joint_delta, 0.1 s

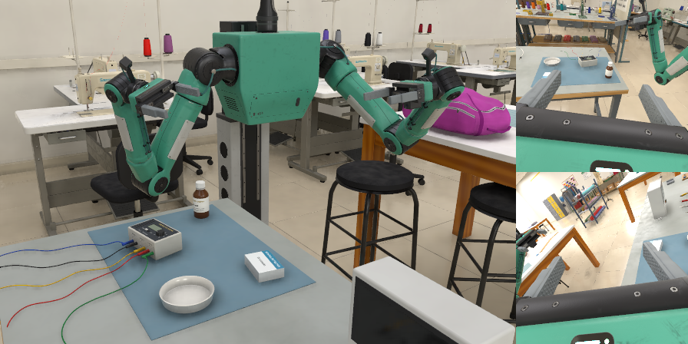R joints -6 26 65 136 -84 80 -5, 381 -463 291, 90 42 -8, 38 -87 -31, 110. L joints 49 15 -23 91 -72 82 -53, 594 7 292, -21 -97 -13, -97 23 -8, 110. Torso joints 631. Camera 1469 -894 499, -81 49 -32, 52 86 0

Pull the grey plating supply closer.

R499500501500501501501490 L500500500501500500501460
